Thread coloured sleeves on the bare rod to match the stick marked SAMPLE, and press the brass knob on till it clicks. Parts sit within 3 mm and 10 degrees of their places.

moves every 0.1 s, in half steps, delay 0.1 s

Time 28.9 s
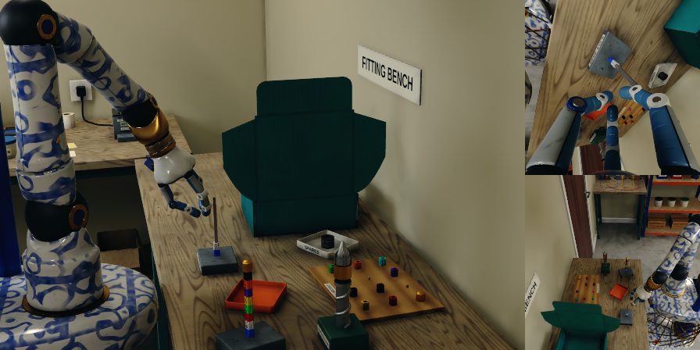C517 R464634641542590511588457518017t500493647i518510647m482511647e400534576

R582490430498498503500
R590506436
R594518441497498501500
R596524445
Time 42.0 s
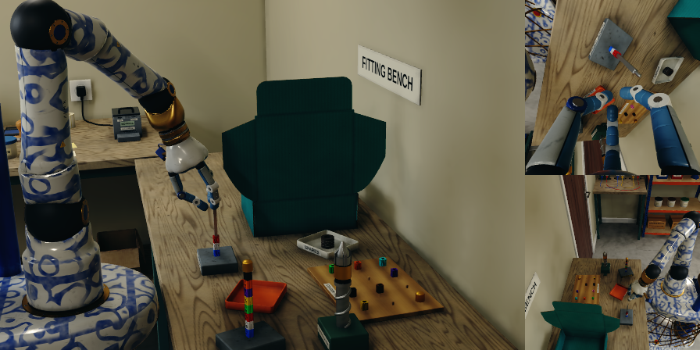C517 R471632638535593507592464519017t500492647i518511646m482511647e408534576

R599526462500496500500
R603540474500496500500
R605544482499496497500
R604546490499496494500
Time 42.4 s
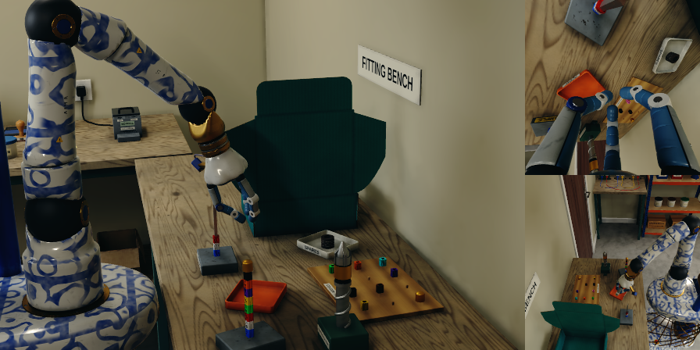C517 R492639632534594508591465522017t500492647i518511646m482511647e412534596

R607550493501496496500
R606554498502496497500
R601558502501496498500
R591556505499496497500
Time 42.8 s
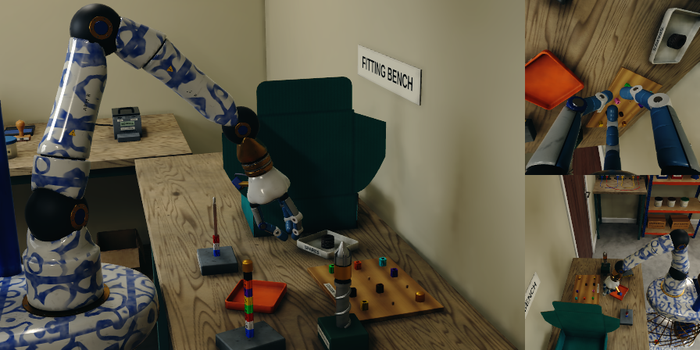C517 R513650632535593509590464524017t500492647i518511646m482511647e428542615

R579552509
R558540508502498497500
R534526507
R515512503
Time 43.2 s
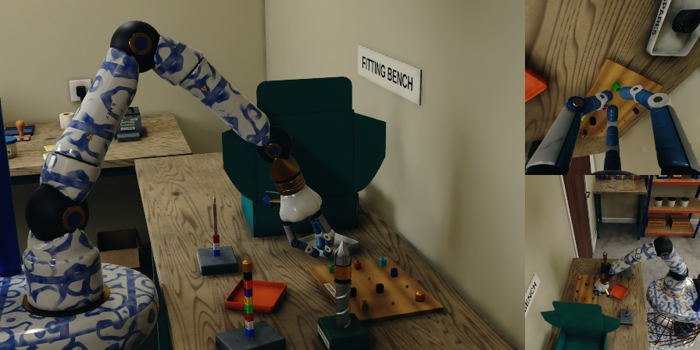C517 R526658634536593510589463525017t500492647i518511646m482511647e441549619

R504504501
hold
hold
R502504501
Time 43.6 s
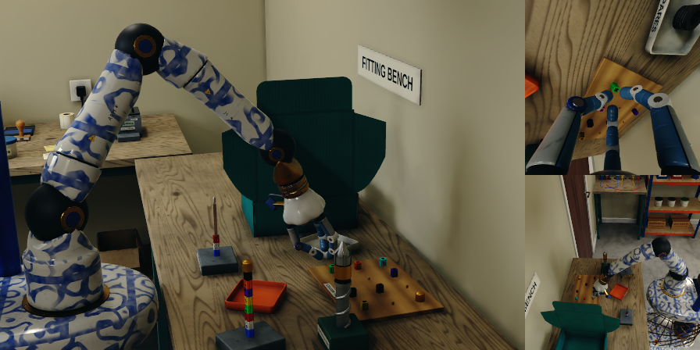C517 R527659634537593510589462525017t500492647i518511646m482511647e441549619

R504510501
R506518502
R508526503
R509528504
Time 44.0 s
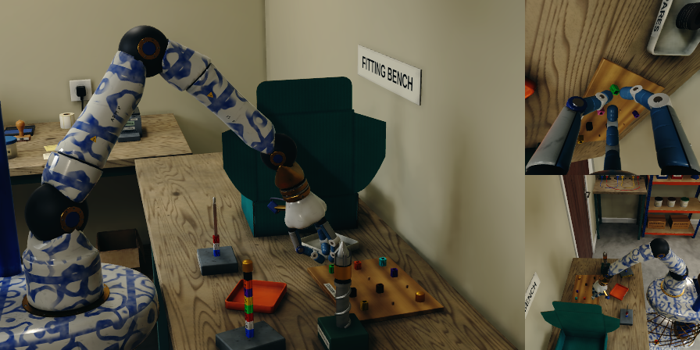C517 R528662634536593510589462525017t500492647i518511646m482511647e444551620

R511528502500502500500
R508522503
R504512501
R503504499
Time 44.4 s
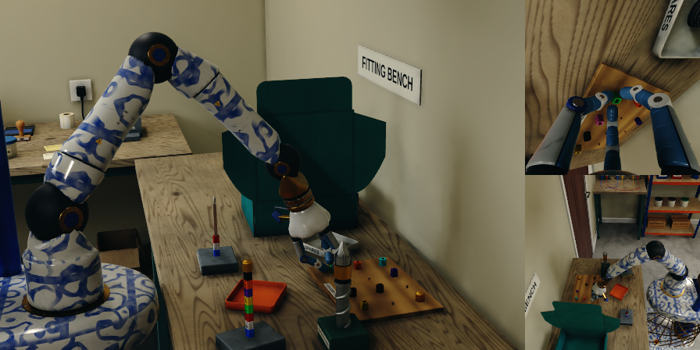C517 R530667635536593510589462524017t500492647i518511646m482511647e447554621

hold
Rt500500499
hold
Ri498498500m503499500
hold
Ri497498500m503498500
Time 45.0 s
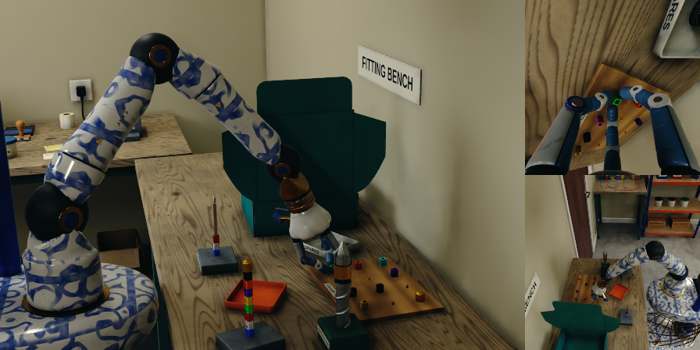C517 R530667635537593510589462524016t500492646i517510646m483510647e447554621

Ri497499500m502498500
Ri497499500m502498500
Ri497499500m503498500
Ri497498500
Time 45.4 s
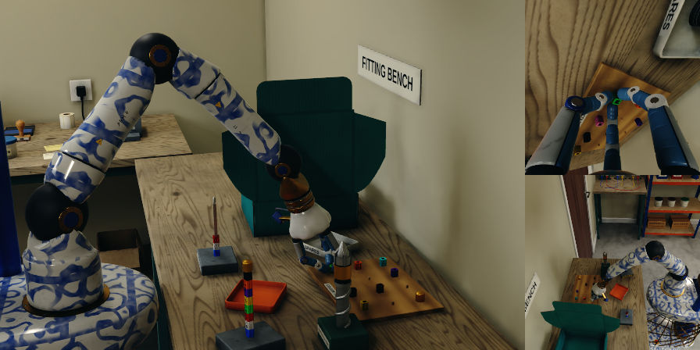C517 R530667635537593510589462525011t500492646i514508646m486508647e447554621

Rm503498500
Ri498498500m504498499
Ri497499500
Rm505499499
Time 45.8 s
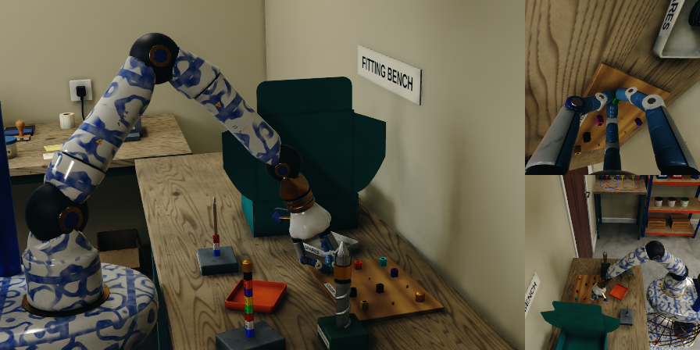C517 R530667635537593510589462525008t500492646i513507647m487507647e447554621

hold
hold
R500490500
R497478501
R494458501
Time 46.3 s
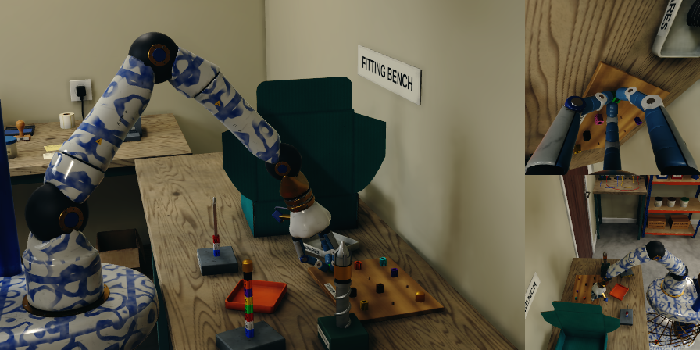C517 R530665635537593510589462525008t500492646i513507648m488506648e446553621

R491440503e461476500
R478420507501502498500e442466496
R463410511502504497500e428458489
R447412514502504497500
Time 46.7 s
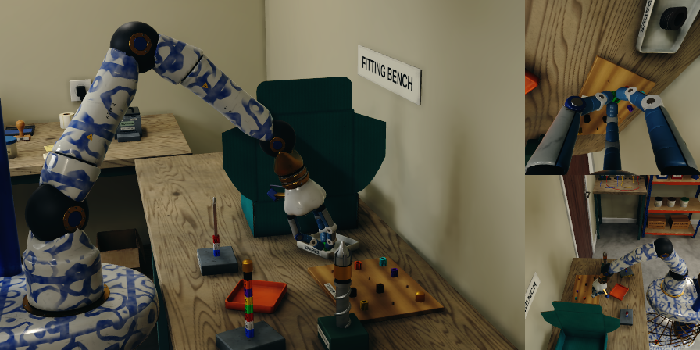C517 R525649636538592510589461523008t500492646i513507648m488506648e435546619

R436420519501502496500
R424430523501502496500
R417438525499504497500
R413446527500504500500
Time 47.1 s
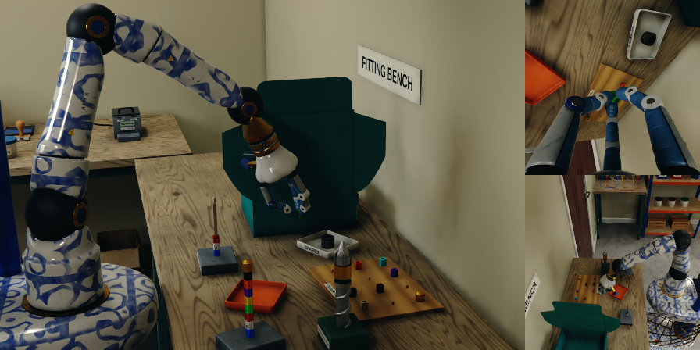C517 R510634641541591511588458521008t500492646i513507648m488506648e417538611

R409454530499504502500
R405462529499504504500
R405468529498504506500
R405476529498504506500
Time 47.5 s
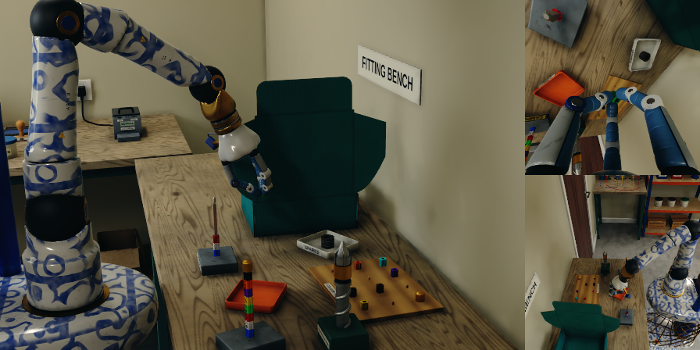C517 R490626647539592510590460519008t500492646i513507648m488506648e410533592

R404482531498504506500
R407494528
R420504525
R445514516
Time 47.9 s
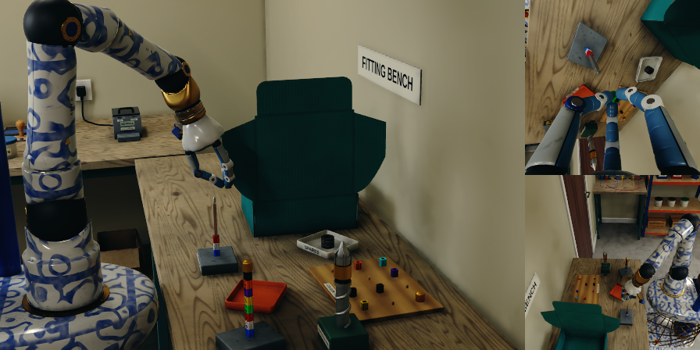C517 R471624652537593509591462517008t500492646i513507648m488506648e411533582

R472518510
R489512505501500503500
hold
R498500499
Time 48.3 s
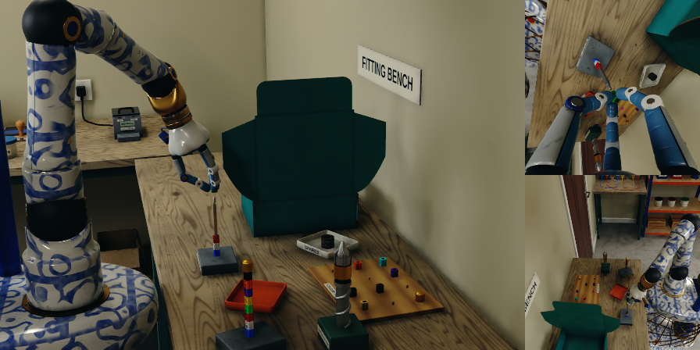C517 R467627653536593509591463517008t500492646i513507648m488506648e411533583

hold
R500502500
R501508498499498504500
R501514498500496507500
R500516500
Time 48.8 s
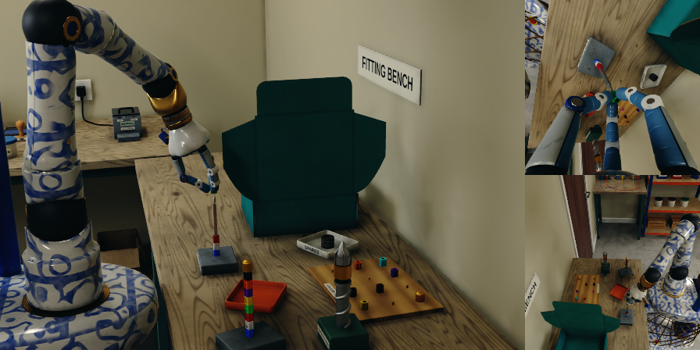C517 R467628653534594509592465518008t500492646i513507648m488506648e411533584

R498518499
R498520499
R500522500
R500524500
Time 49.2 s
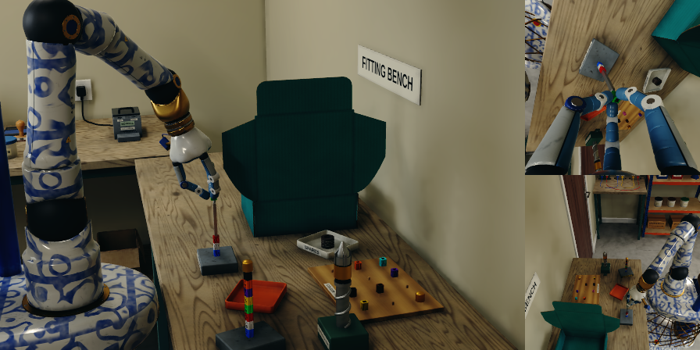C517 R467632653533594509592466519008t500492646i513507648m488506648e410533587

R500530500500498500500
R500546500
R500562500
R500564500
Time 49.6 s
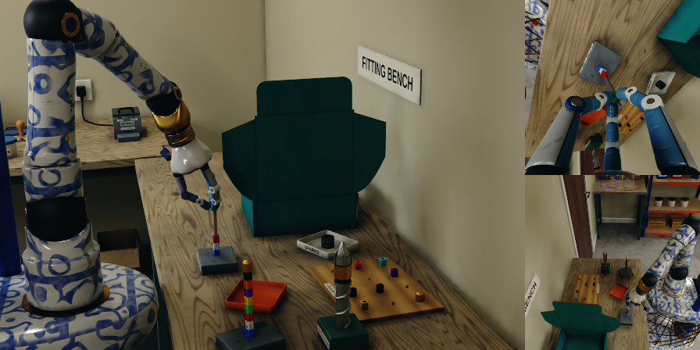C517 R467640653533594509592466520008t500492646i513507648m488506648e408533596

R500556500
R500540500502500501500
R500524500e491506530
R500510500e493504514
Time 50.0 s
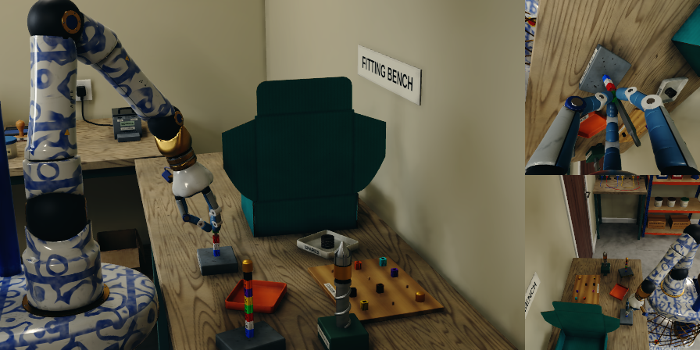C517 R467651653532594509592466519008t500492646i513507648m488506648e406535606

hold
R500500500
hold
Ri503502500m497501500
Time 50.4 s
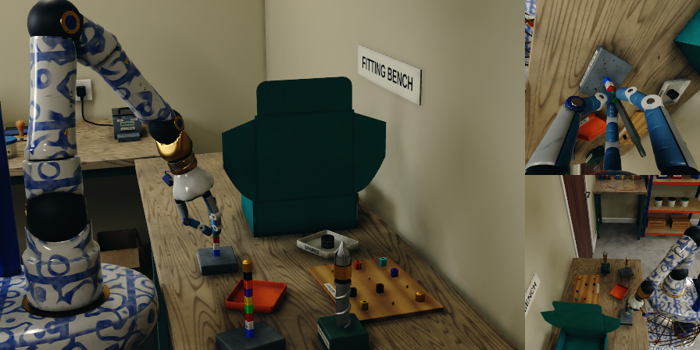C517 R467652653532594510592466519008t500492646i513507648m488506648e406535607

hold
Rm498502500
Rt500500501i503501500m498502500
Ri502501500m498502500
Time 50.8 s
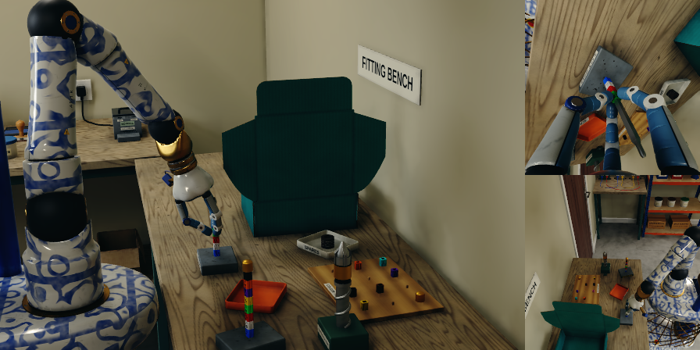C517 R467652653532594510592466519013t500492647i517509648m485508648e406535607

Ri502502500m498502500
Rm497502500
hold
Ri501501499m498501499
hold
Ri500500499
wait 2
R488496496
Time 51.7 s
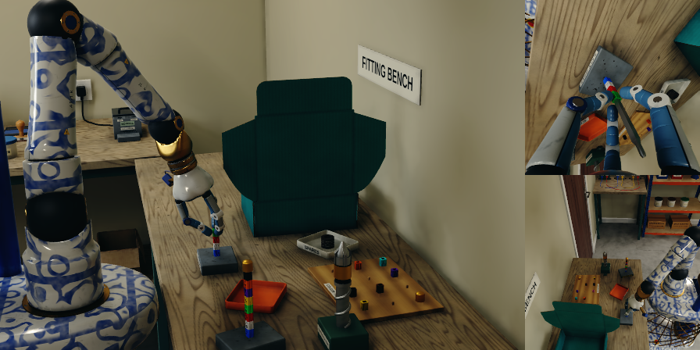C517 R467652653532594510592466519017t500492647i518510647m482511647e406535607

R475490495
R465478491
R466466486
R482442477
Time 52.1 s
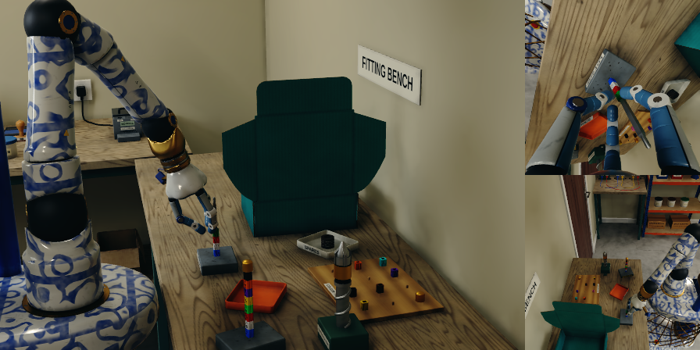C517 R463650652532594510592466519017t500492647i518510647m482511647e406534600

R504422466498500499500
R531420448499500497500
R550432435499498497500
R562454424e524526402
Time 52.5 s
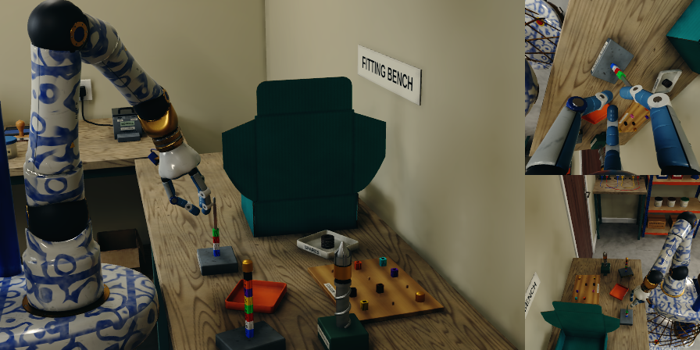C517 R464634644533594511592465520017t500492647i518510647m482511647e417536568

R569474418e516524421
R574494417497500498500e508522442
R577508420497498498500e505518457
R579520421e508514471
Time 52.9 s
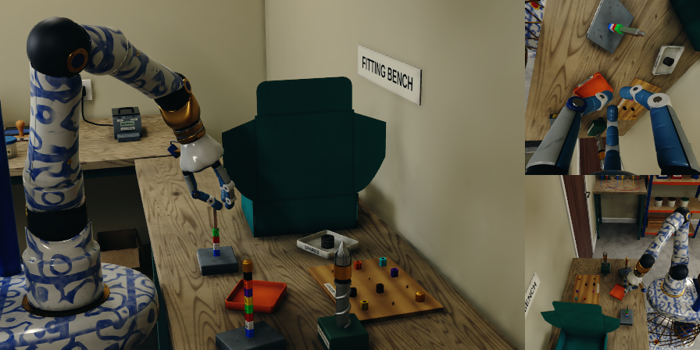C517 R479630627534594510591465521017t500492647i518510647m482511647e420541554

R581526425499498497500e514512480
R582530428498498496500e523512484
R584534432e532516486
R586538435498498496500e542522485
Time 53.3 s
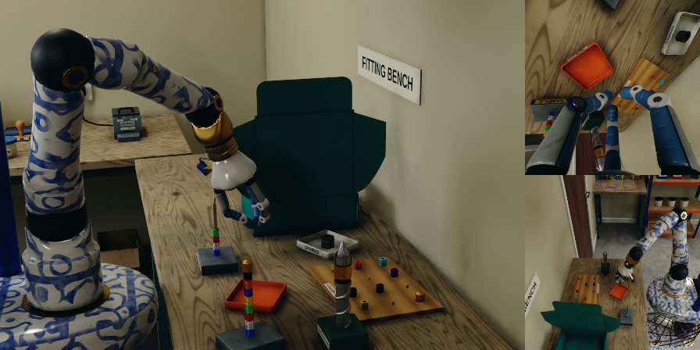C517 R494635614534593511591464522017t500492647i518510647m482511647e423544550

R586538438
R589540442
R592542444499498497500
R593542450
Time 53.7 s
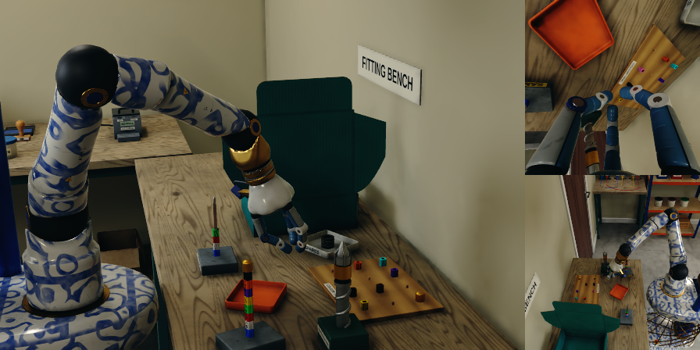C517 R514644600535593511590464524017t500492647i518510647m482511647e438553544

R592544454498498496500
R587546465
R578544476
R556534485
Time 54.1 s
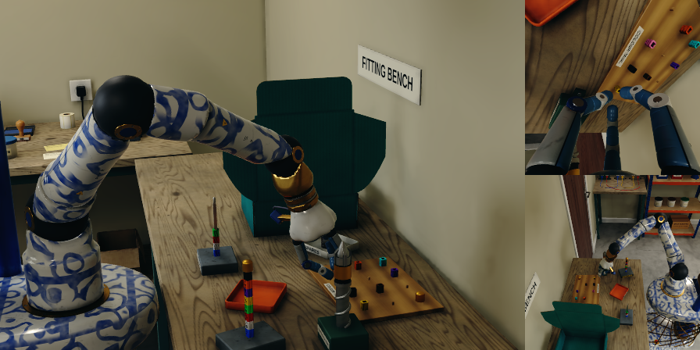C517 R532654592535593511589463525017t500492647i518510647m482511647e451564541

R533524494501500496500
R514510497
R504502498
hold
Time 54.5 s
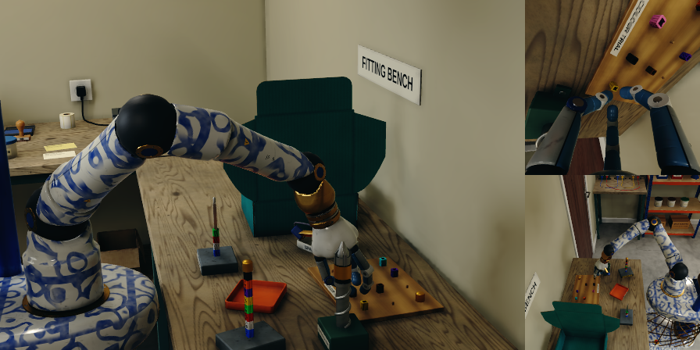C517 R539659591537592511589462525017t500492647i518510647m482511647e454568541

hold
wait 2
R501504503
R502510504
R504520505500502500500
